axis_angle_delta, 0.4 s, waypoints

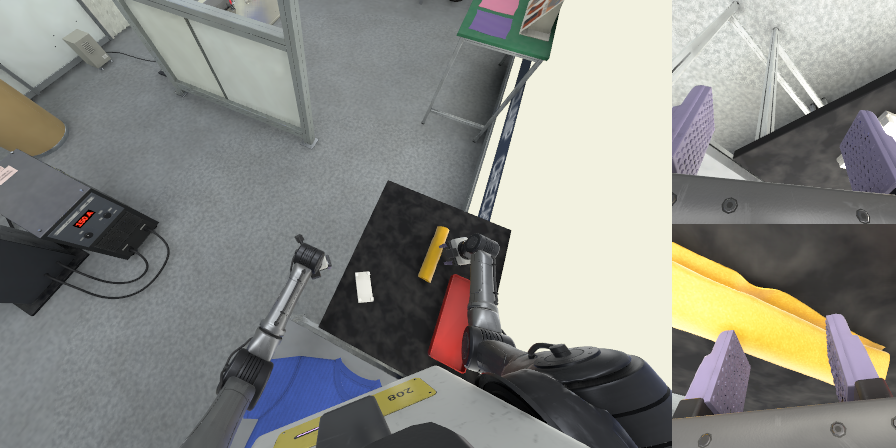R 275 -513 65, 15 15 -98, -98 12 -13, 58. L 379 11 116, 0 0 -100, 0 -100 0, 94. Base. Camera 213 -18 954, 34 -11 -93, -31 -95 0

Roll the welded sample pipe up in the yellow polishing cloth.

right position: 5.5 5.2 0.7; rotation: 0.71 0.67 0.21 0.1
left position: 0.0 0.1 0.0
base: 0.0 0.0 0.0
